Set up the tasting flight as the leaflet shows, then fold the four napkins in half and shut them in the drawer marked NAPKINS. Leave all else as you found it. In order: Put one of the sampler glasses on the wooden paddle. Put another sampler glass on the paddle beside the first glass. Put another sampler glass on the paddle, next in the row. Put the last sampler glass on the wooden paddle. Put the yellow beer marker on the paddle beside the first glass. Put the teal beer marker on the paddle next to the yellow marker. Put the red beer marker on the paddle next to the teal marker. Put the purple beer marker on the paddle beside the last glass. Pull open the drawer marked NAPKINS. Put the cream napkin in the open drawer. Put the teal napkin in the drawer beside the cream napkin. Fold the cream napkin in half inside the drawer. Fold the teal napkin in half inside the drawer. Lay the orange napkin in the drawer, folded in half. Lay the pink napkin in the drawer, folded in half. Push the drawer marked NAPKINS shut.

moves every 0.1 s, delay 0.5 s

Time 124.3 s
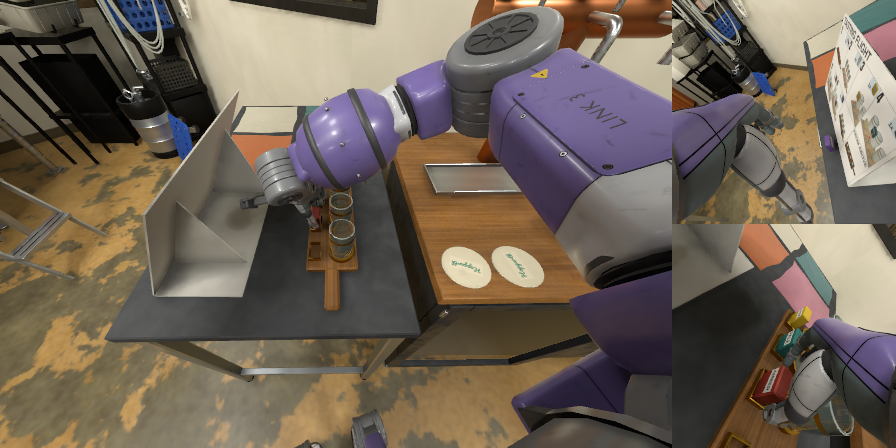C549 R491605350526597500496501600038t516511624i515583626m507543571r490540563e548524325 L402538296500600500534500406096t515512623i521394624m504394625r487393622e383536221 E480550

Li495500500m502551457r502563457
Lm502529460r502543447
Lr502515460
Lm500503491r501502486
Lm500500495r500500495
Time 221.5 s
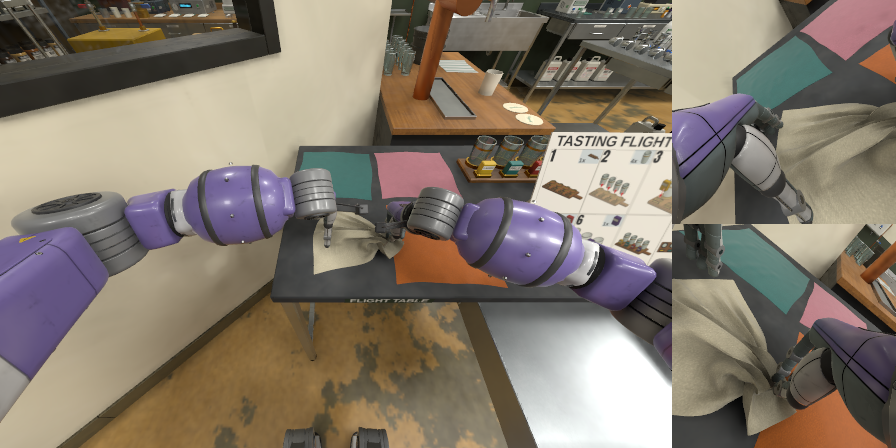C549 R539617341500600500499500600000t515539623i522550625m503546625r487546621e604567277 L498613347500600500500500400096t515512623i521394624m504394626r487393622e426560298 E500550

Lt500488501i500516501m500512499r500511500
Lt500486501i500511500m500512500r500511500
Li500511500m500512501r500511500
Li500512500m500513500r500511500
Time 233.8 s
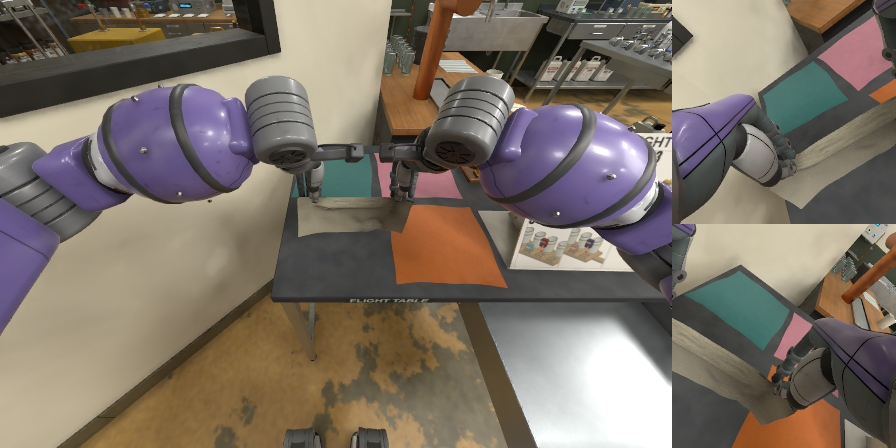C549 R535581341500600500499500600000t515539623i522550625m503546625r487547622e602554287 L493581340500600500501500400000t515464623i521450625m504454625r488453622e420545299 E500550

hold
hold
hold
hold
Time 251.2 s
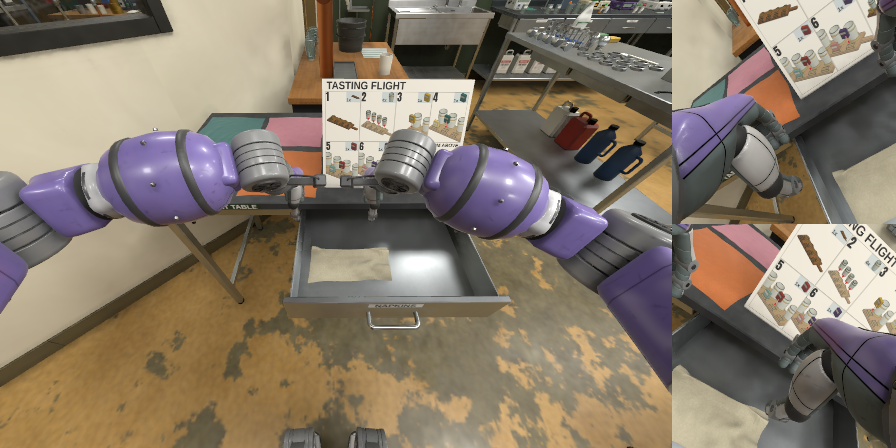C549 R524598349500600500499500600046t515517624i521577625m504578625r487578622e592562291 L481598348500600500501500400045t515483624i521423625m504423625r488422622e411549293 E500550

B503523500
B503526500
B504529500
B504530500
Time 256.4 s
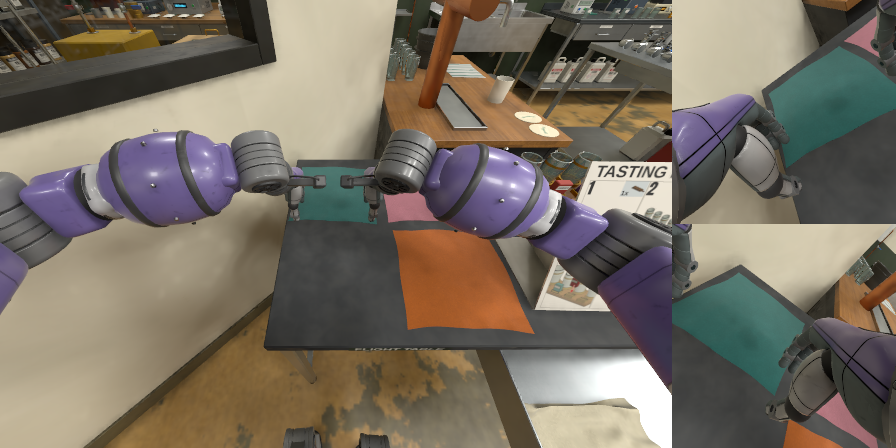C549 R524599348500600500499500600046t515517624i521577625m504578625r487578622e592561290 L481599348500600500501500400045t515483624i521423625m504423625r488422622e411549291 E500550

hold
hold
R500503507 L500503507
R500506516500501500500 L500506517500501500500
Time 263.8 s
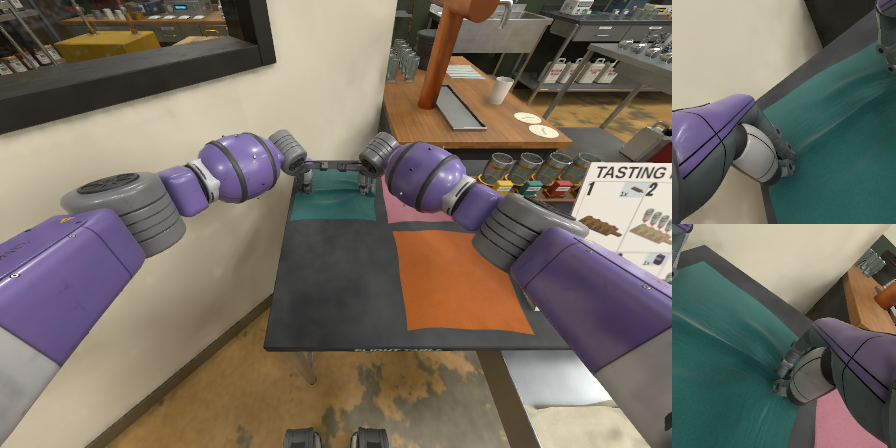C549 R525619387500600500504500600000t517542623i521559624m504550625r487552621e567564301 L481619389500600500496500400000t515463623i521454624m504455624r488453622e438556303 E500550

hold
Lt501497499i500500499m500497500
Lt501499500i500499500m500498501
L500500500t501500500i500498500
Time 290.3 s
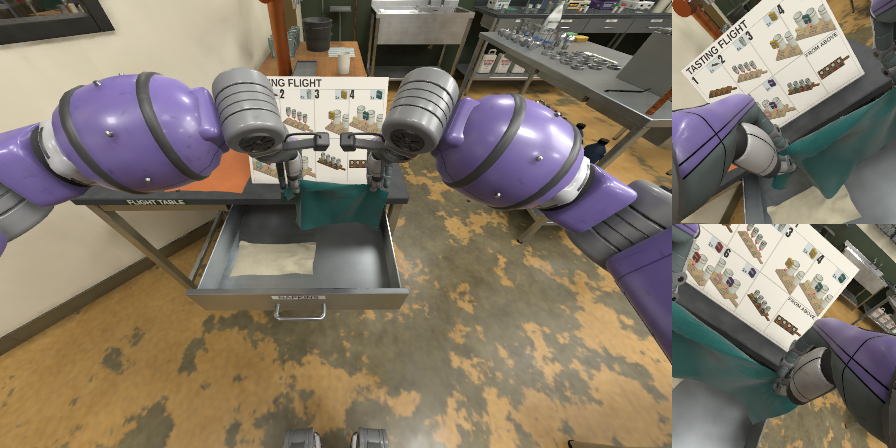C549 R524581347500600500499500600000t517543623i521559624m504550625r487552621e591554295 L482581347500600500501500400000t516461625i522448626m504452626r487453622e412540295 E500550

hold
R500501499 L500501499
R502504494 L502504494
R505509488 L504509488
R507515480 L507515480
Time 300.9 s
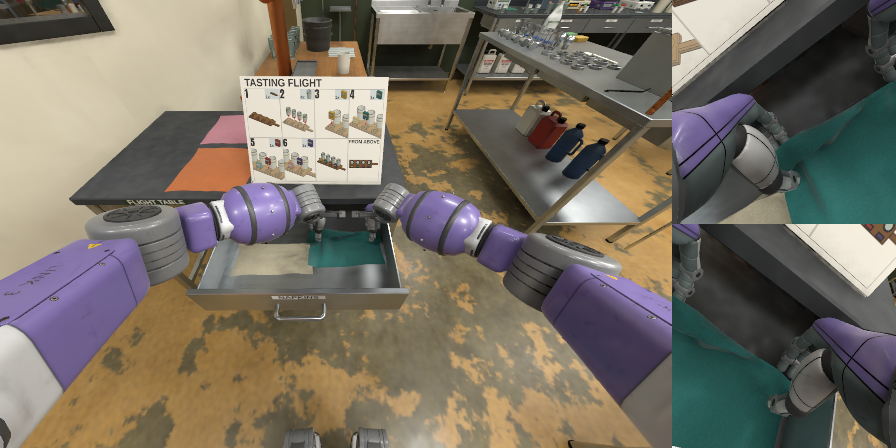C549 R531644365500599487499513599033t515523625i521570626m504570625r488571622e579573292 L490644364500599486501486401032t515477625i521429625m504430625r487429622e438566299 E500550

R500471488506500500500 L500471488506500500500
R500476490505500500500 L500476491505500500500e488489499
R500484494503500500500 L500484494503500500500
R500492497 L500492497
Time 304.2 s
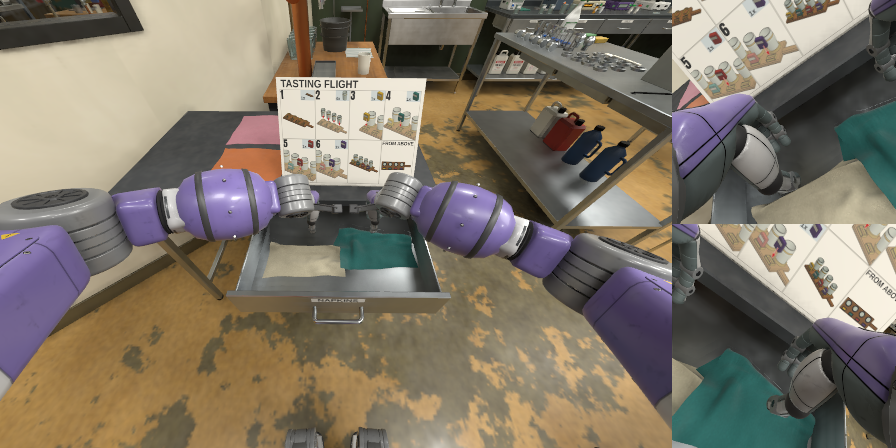C549 R526624358500600500499500600040t515520625i521574626m504574625r488575622e588570289 L485624357500600500501500400039t515480625i521425625m504426625r487425622e421557296 E500550

R468512498 L469513499e483500487
R469511499 L470512499e485500488
R473512499 L474512499e488500489
R478514499 L480514499500501500500
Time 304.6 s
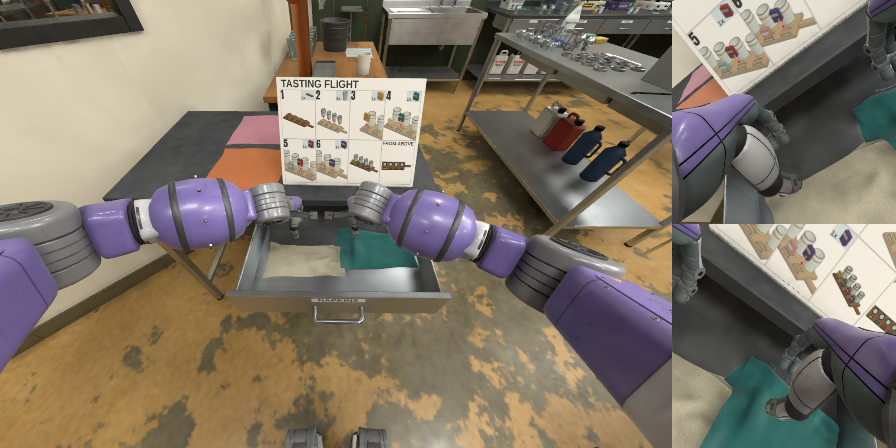C549 R513629357500600500500500600042t515518625i521575626m504575625r488576622e577574292 L472629357500600500500500400042t515482625i521424625m504425625r487424622e413557291 E500550

R487514500 L489514501
R496516500 L496516500
R500517500 L500516500
R500516500 L500516501
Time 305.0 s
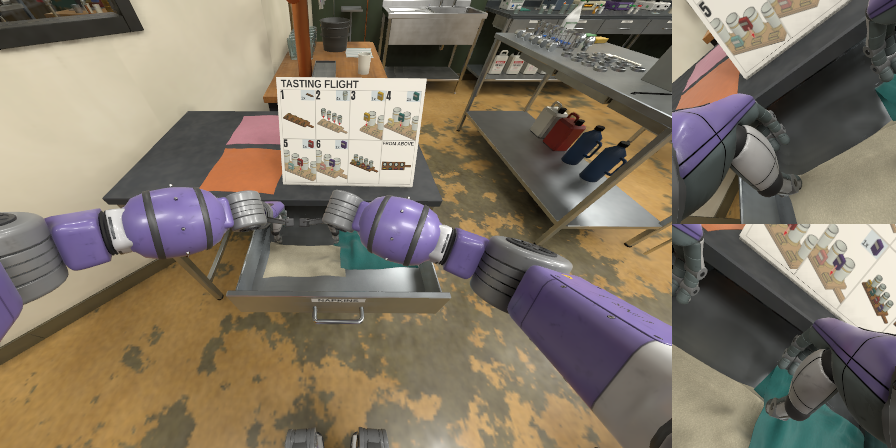C549 R502633356500600499500501600042t515518625i521575626m504575625r488576622e569576293 L461633356500600500500500400042t515482625i521424625m504425625r487424622e408557287 E500550

R500513500e498502499 L500514500
R500510500 L501509500
L500505500
R500502500
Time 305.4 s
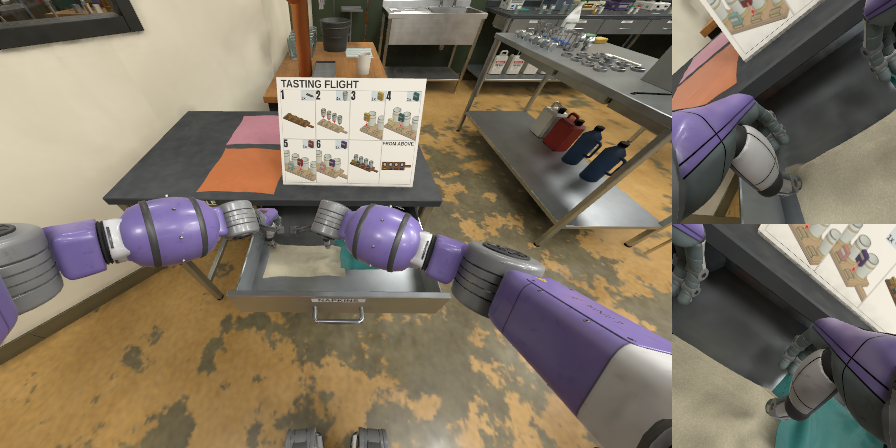C549 R497641356500600499500501600042t515518625i521575626m504575625r488576622e561580292 L457640357500600500499500400042t515482625i521424625m504425625r487424622e407560285 E500550

hold
hold
R500503500 L500503500
R500506501 L500506501
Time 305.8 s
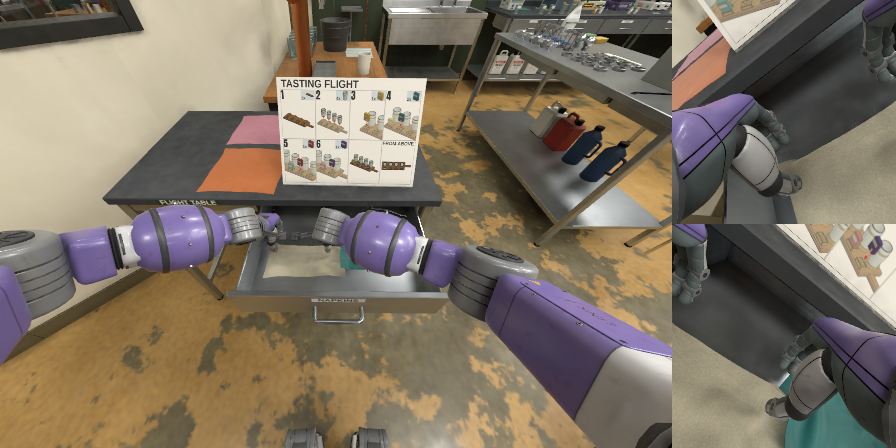C549 R497645356500600500500500600042t515518625i521575626m504575625r488576622e560580292 L457645357500600500499500400042t515482625i521424625m504425625r487424622e408562285 E500550

R500510501 L500510501
R500511501 L500511502
R500512501 L501512501
R500511501 L500511501
R500508501 L500508501
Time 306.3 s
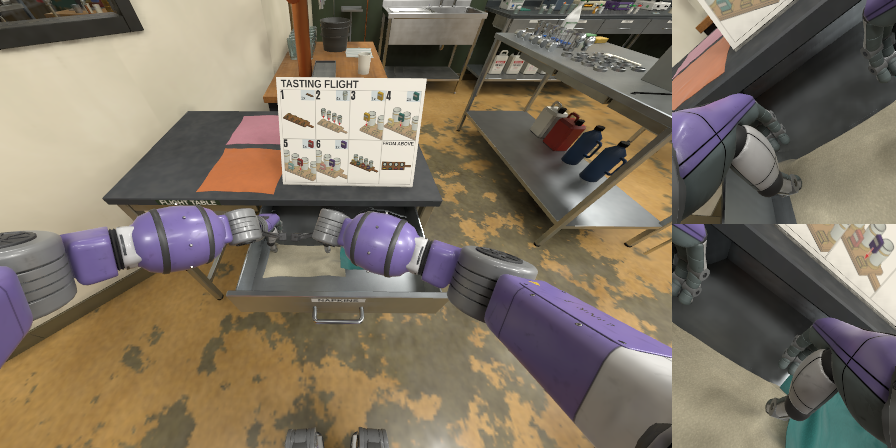C549 R497646357500600500500500600042t515518625i521575626m504575625r488576622e560581291 L457646357500600500499500400042t515482625i521424625m504425625r487424622e409563285 E500550

R500505501 L500505501
R500503500 L500503500
R500504499 L500504500
R500503500 L500503500
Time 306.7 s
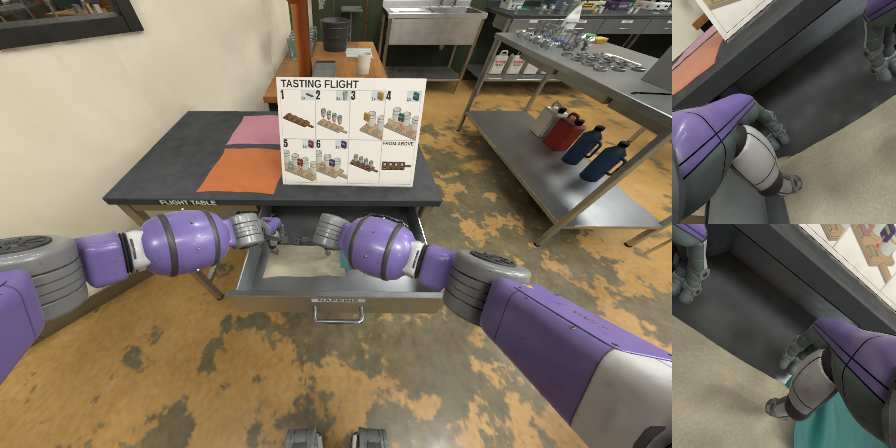C549 R497650357500600500500500600042t515518625i521575626m504575625r488576622e558582290 L457650357500600500499500400042t515482625i521424625m504425625r487424622e411566285 E500550

R500502500 L500502500
hold
hold
Rt500505500i500496500m500497500r500497500 Lt501497500i500502500m500503500r500503500
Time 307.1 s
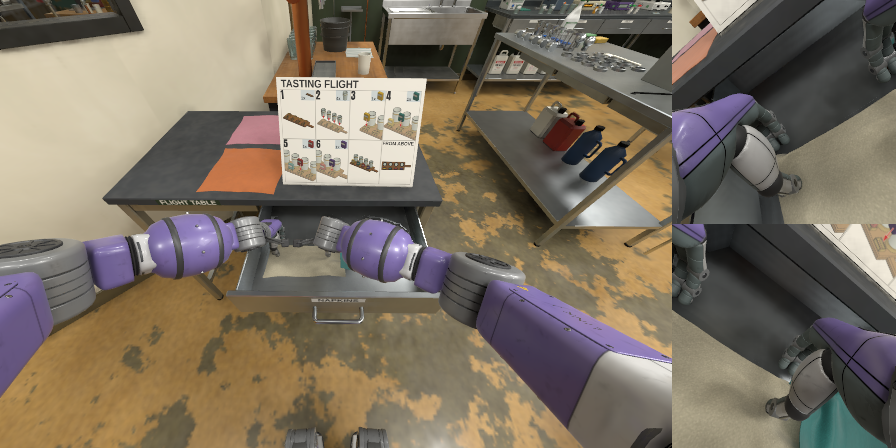C549 R498652357500600500500500600042t515518625i521575626m504575625r488576622e557583290 L457652357500600500499500400042t515482625i521424625m504425625r487424622e412567285 E500550

Rt500507500i500494500m500495500r500495500 Lt500494500i500504500m500505500r500505500
Ri500494500m500495500r500495500 Li500504500r500505500
Rt500506500i500494500m500495500r500495500 Lt500495500i500504500m500505500r500505500
Rt500505500i500494500m500495500r500495500 Lt500495500i500504500m500505500r500505500
Rt500505500i500494500m500495500r500495500 Li500504500m500505500r500505500
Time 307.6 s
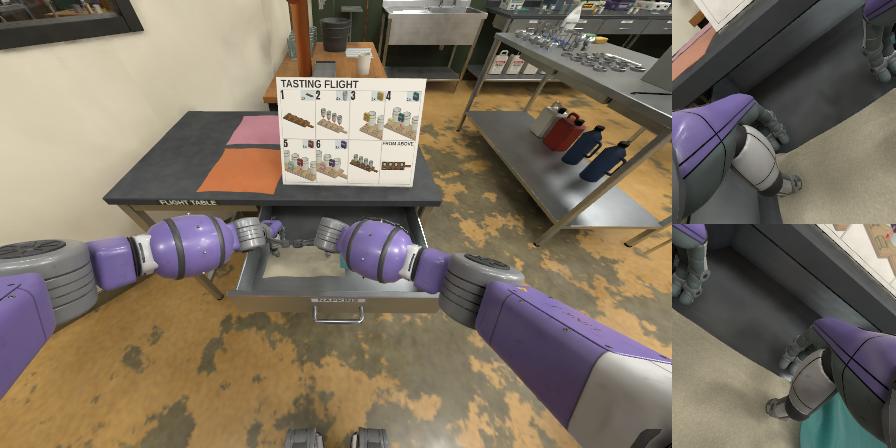C549 R497653357500600500500500600042t515518625i521575626m504575625r488576622e557583290 L457653358500600500499500400042t515482624i521424625m504425625r487424622e412567285 E500550

Rt500505500i500494500m500495500r500495500 Lt501495500i500504500m500505500r500505500
Rt500505500i500494500m500495500r500495500 Lt501495500i500504500m500505500r500505500
Rt500505500i500494500m500495500r500495500 Lt501495500i500504500m500505500r500505500
Rt500506500i500493500m500495500r500495500 Lt500495500i500504500m500505500r500505500
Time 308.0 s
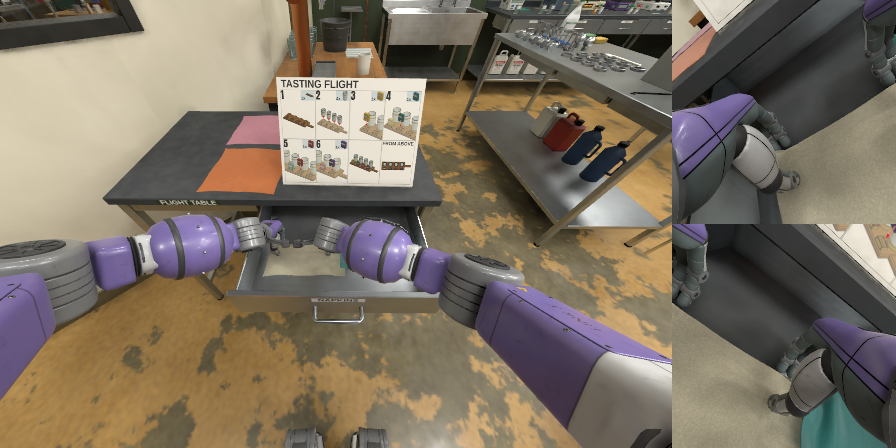C549 R497653357500600499500501600028t515525625i521567626m504568625r488569622e557583290 L457653358500600500499500400030t514476625i521430625m504432625r487432622e412567285 E500550

Rt500506500i500493500m500495500r500495500 Lt500495500i500504500m500505500r500505500
Rt500506500i500493500m500495500r500495500 Lt500495500i500504500m500505500r500505500
R501503500t501506500i500492499m500495500r500495500 Lt500495500i500504500m500505500r500505500
Ri500491498m500495500r500495500 Lt500495500i500505500m500505500r500505500
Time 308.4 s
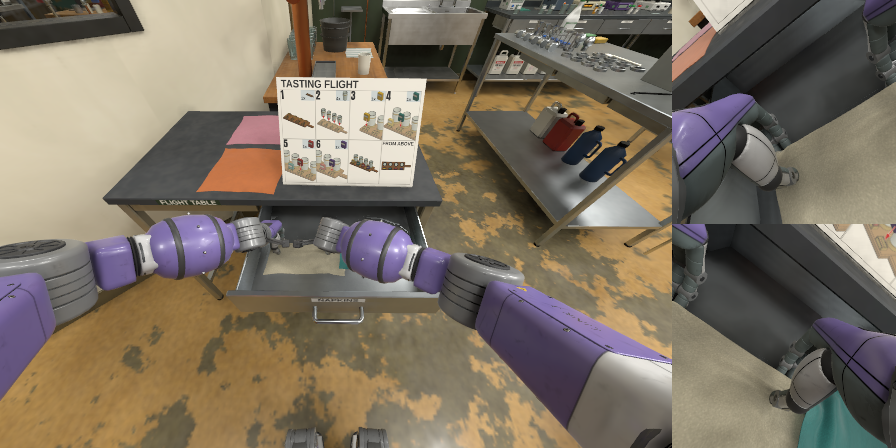C549 R497653357500600500500500600017t515529625i521560626m504563625r488563622e557583290 L457653358500600500499500400021t515472625i521434625m504437625r487437622e412567285 E500550

Rt501503499i500494498m500494500r500495500 Lt500494500i500505500m500506500r500505500
Rm500494500r500495500 Lt500494500i500505500m500506500r500505500
Rm500494500r500495500 Lt500494499i500505500m500506499r500506500
Rt501510498i499495499m500499499r500495500 Lt500492499i500506500m500506499
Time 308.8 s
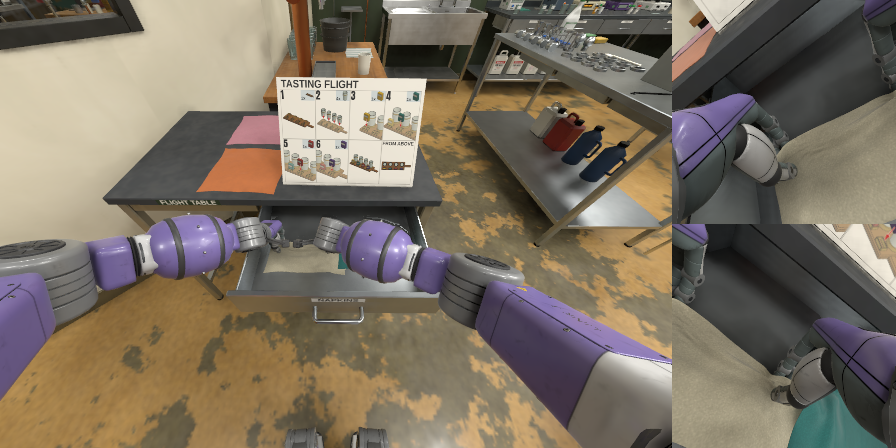C549 R497652357500600500500500600007t514533626i521555627m504556626r488556622e557583290 L457653358500600500499500400009t515466625i521440625m504444626r487444622e412567285 E500550

Rt501515497i499494498m500499499 Lt500492499i500506499
Rt502519495i499491497m500498498 Lt500497499i500507498
Lt500493497i499505498
Rt502518495 Lt500488496i499507498m501506497
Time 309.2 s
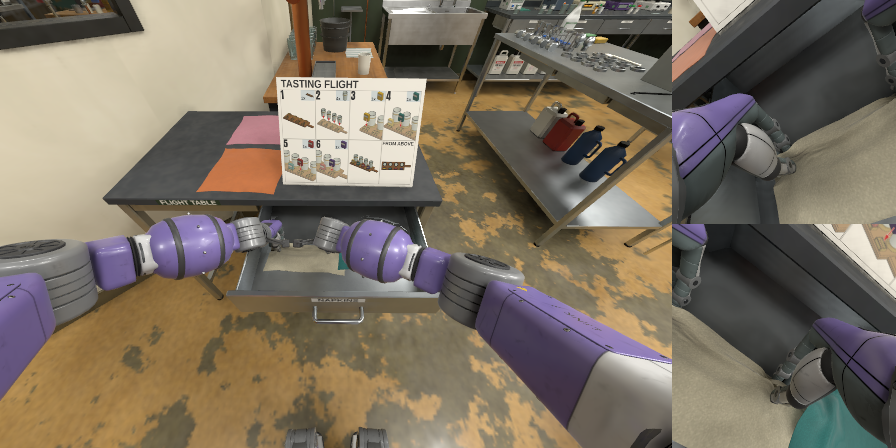C549 R497652358500600500500500600005t514531626i522551626m504551626r488551622e557583290 L457653358500600500499500400000t515462625i521444626m504448626r487449622e412567285 E500550

Lt501484495i499508497m501506497
hold
hold
Lt500486495
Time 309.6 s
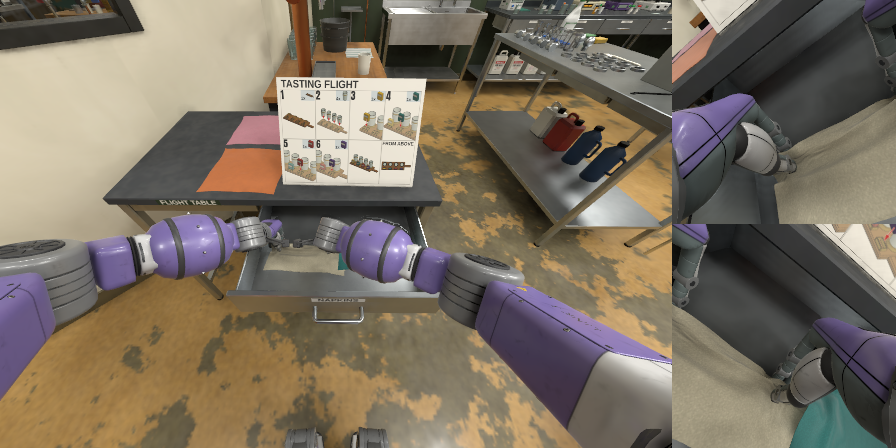C549 R497652357500600500500500600004t514532626i522551626m504550626r488547622e557583290 L457653358500600500499500400000t515462626i522447626m503450627r487453622e412567285 E500550

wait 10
R501502500 L499501499e500497502
R501499500 L499499499
R501496500 L499496499
R501493499i499493497 L500492499
R500490498 L500489499
R501489498 L500489498
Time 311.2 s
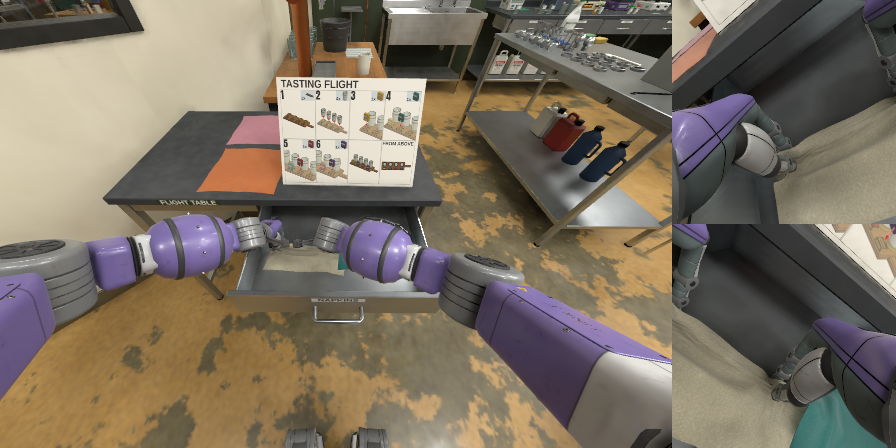C549 R497652357500600500500500600000t514535625i522549625m504551626r488547622e557583290 L457653358500600500499500400000t516460625i522447626m504451627r487453622e412567285 E500550

R500486496t502516495 L500487496
R500484494e510495503 L500484494
R500483492e510494503 L500482492
R501482492e510495502 L499482491
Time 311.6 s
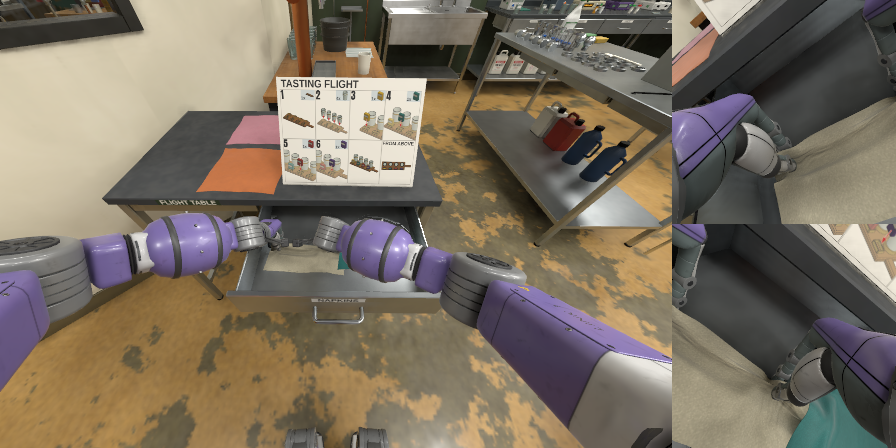C549 R497651357500600500500500600000t514535625i522548625m504550625r488547622e558582290 L457651357500600500499500400000t516460625i522447626m504451627r487453622e411565285 E500550

R500481492e509496501 L500482492
R500481491e508496502 L500481492
R500481491 L500480491
R500482490 L499482490
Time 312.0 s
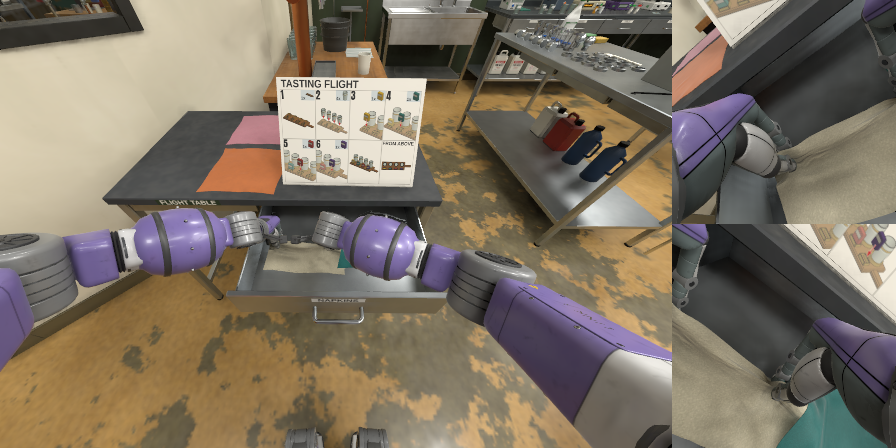C549 R497645355500600500500500600000t514535626i522548625m504550625r488547622e561581291 L458645355500600500499500400000t516460625i522447626m504451627r487453622e408563284 E500550

R500482488 L500482487
R500482485 L500482485
R500483483500500500500 L500483483
R500483482 L500483482e490489493
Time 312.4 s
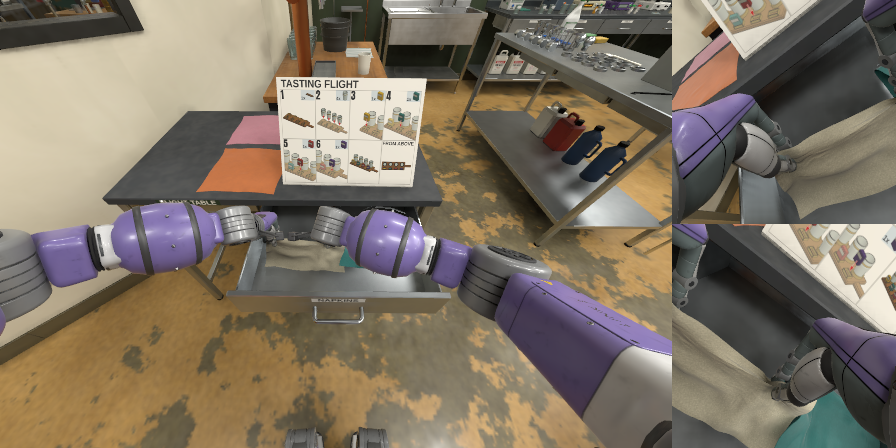C549 R497636351500600500500500600000t514535626i522548625m504550625r488547622e565579292 L457636352500600500499500400000t516460625i522447626m504451627r487453622e403558282 E500550

R500483482 L499483482
R500483482 L499483482
R500483481e505496502 L500483481
R500484481 L500484481
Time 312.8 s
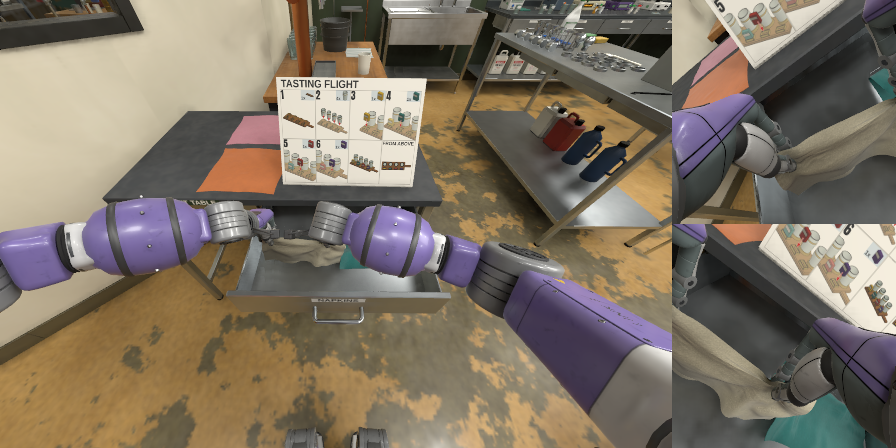C549 R497630347500600500500500600000t514535626i522548625m504550625r488547622e567578292 L457630347500600500500500400000t516460625i522447626m504451627r487453622e400556279 E500550

R500488481 L500488481
R500491479 L500491479
R500494478 L499494478
R500494478 L499495478
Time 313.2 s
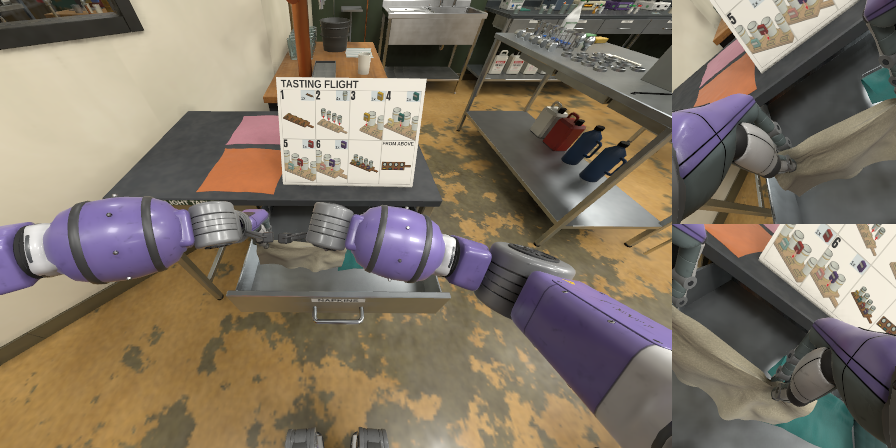C549 R497621338500600500500500600000t514535626i522548625m504550625r488547622e571578292 L457621338500600500500500400000t516460625i522447626m504451627r487453622e394551275 E500550

R500496482 L500496482
R500498488 L500497488
R500499494 L500499494
L500500498
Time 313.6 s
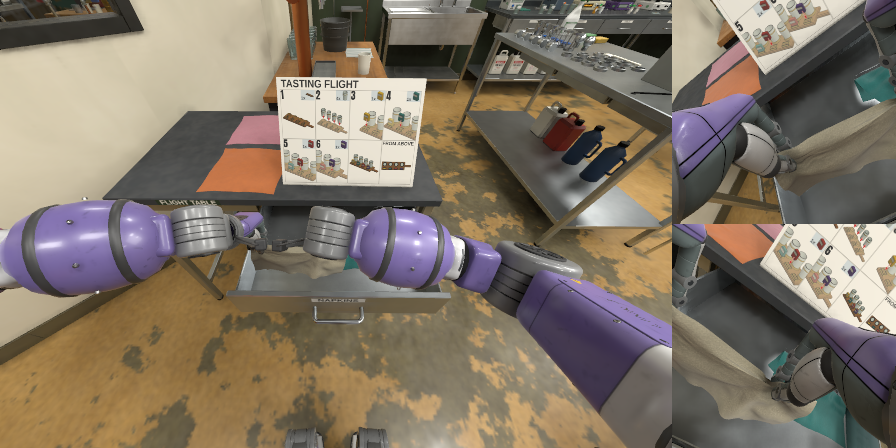C549 R497616330500600500500500600000t514535626i522548625m504550625r488547622e572578291 L457616330500600500500500400000t516460625i522447626m504451627r487453622e391549270 E500550

R500500499
hold
hold
hold
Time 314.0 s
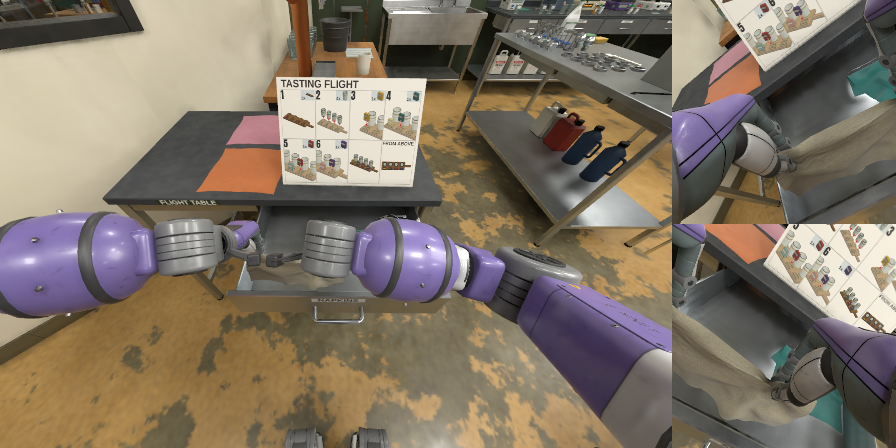C549 R497615323500600500500500600000t514535626i522548625m504550625r488547622e572579290 L457615323500600500500500400000t516460625i522447626m504451627r487453622e389549268 E500550

hold
hold
hold
R501503499 L500503499
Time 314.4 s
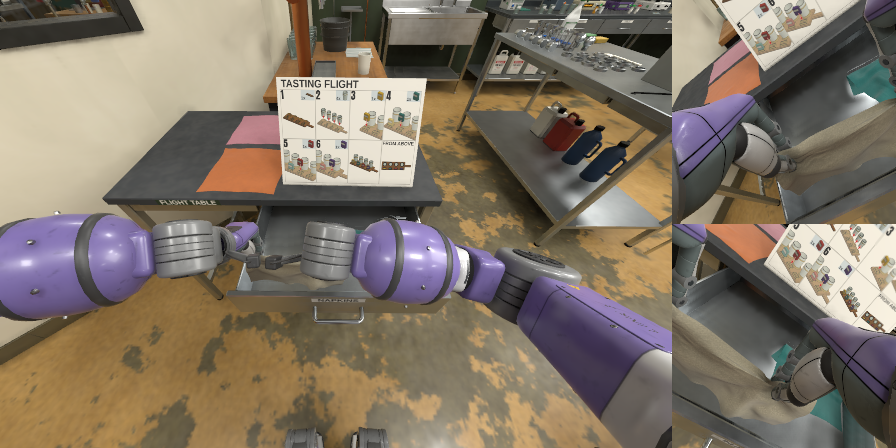C549 R497615323500600500500500600000t514535626i522548625m504550625r488547622e572579290 L457615323500600500500500400000t516460625i522447626m504451627r487453622e389549268 E500550

R501507498 L501507497
R502512496e504502497 L502512495
R503515495 L503515495
R504517494 L503517494e504506503
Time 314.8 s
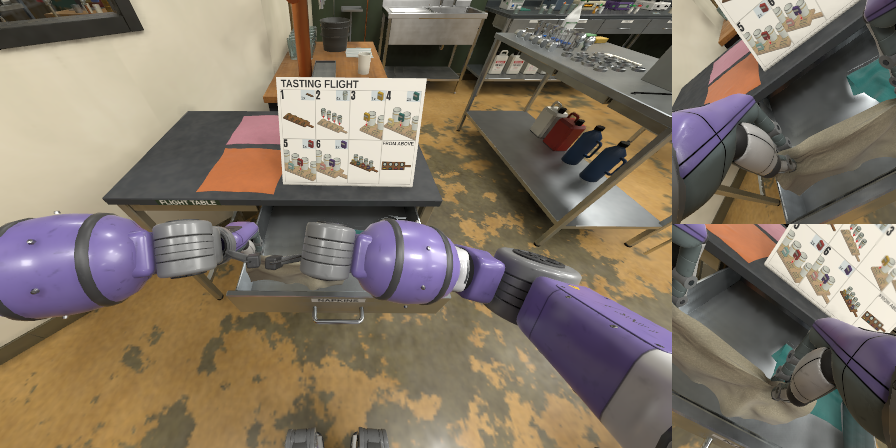C549 R497615323500600500500500600000t514535626i522548625m504550625r488547622e572579290 L457615323500600500500500400000t516460625i522447626m504451627r487453622e389549268 E500550

R504517494 L503517495
R503516496 L502516496
R502514498 L502515497
R501514499 L501514499
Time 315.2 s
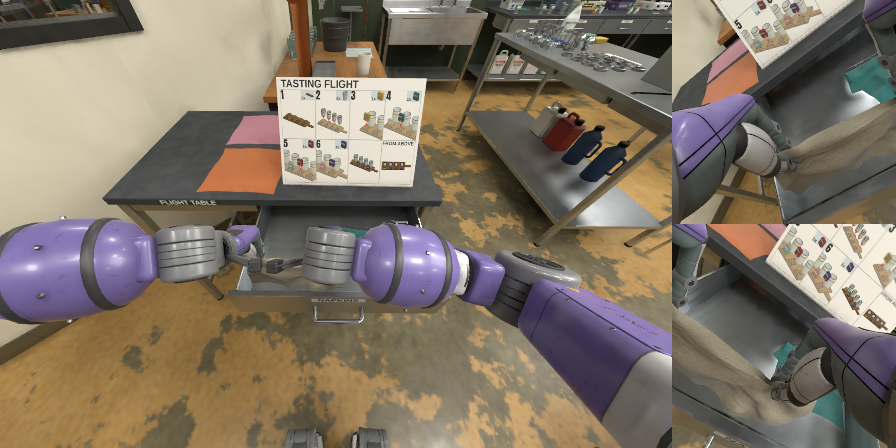C549 R498618322500600500500500600000t514535626i522548625m504550625r488547622e573580289 L458618322500600500499500400000t516460625i522447626m504451627r487453622e390551268 E500550

R500514500 L500514501
R500514501 L499514501
R500513501 L500513501
R500512503 L500512502
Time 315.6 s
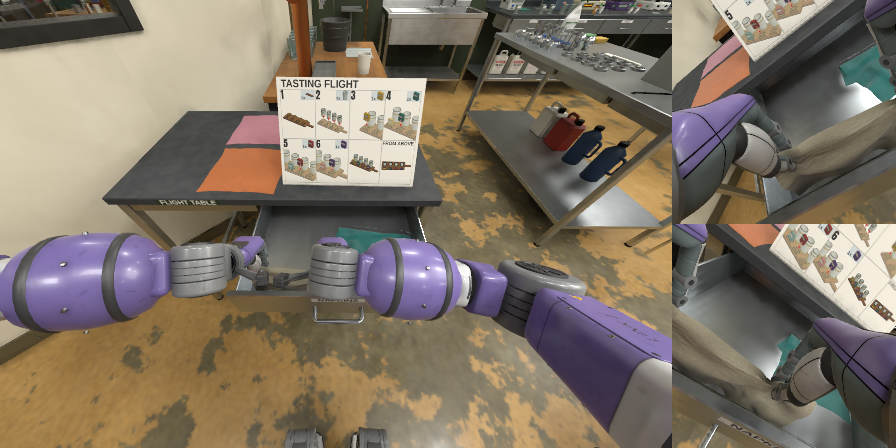C549 R499624320500600500500500600000t514535626i522548625m504550625r488547622e574582286 L459624320500600500499500400000t516460625i522447626m504451627r487453622e391553269 E500550

R500510505e500499500 L500510505
R500508508e500497502 L500508508
R500505511 L500506511
R501504513 L500504513
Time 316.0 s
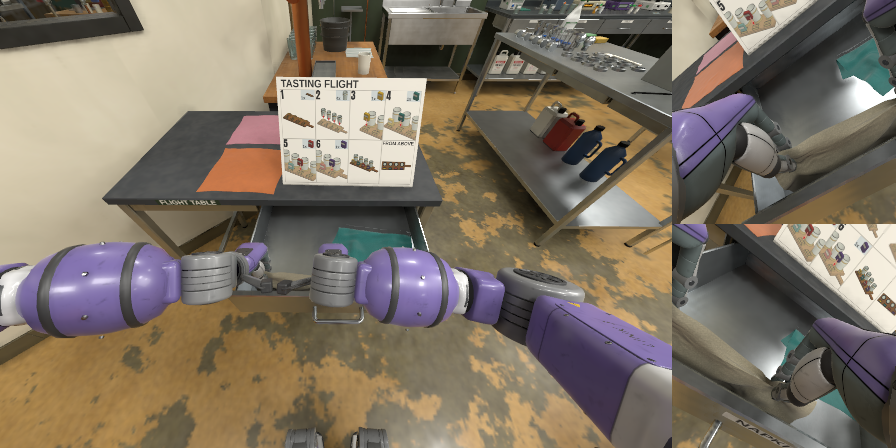C549 R499631320500600500500500600000t514535626i522548625m504550625r488547622e575585284 L459631320500600500499500400000t516460625i522447626m504451627r487453622e392557269 E500550

R500502515 L500502515
R500502515 L500501516
R500501517 L500500517e505498509
R501500518 L500500518e506497510
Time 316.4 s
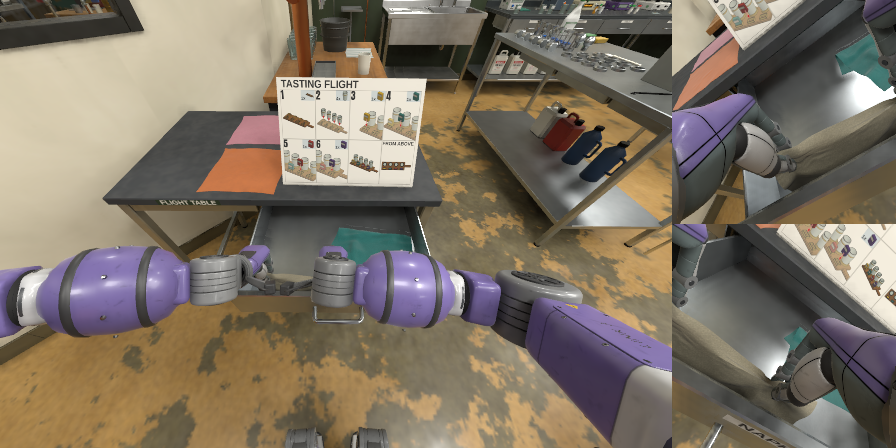C549 R499635322500600500500500600000t514535626i522548625m504550625r488547622e574585284 L459635322500600500499500400000t516460625i522447626m504451627r487453622e394558270 E500550

R500499518 L499500518
R500499518 L500500518
R500500517 L500500517
R501500518 L500499518
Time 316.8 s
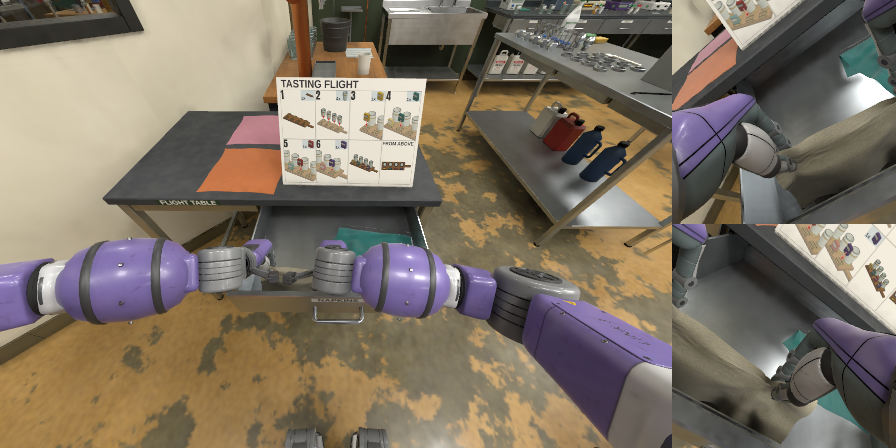C549 R499636328500600500500500600000t514535625i522548625m504550625r488547622e573584285 L459636328500600500499500400000t516460625i522447626m504451627r487453622e396559272 E500550

R501500518e496494507 L500500518
R500500518 L500500518
R500500517 L500500517
R501499514 L500499514
